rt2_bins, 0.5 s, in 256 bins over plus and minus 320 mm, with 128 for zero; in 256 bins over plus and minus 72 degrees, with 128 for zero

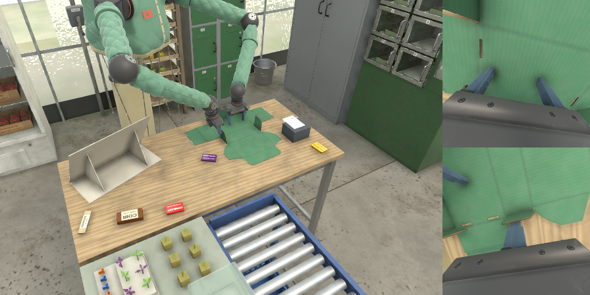R 691 -181 65, 16 24 -96, 86 -51 2, 0. L 689 28 15, 0 0 -100, -51 -86 0, 89. Base. Camera 1424 -1439 1135, -39 67 -63, 87 50 0

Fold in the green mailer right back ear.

0 140 148 113 125 131 128 254 128 128 128 128 128 128 46 128 128 128
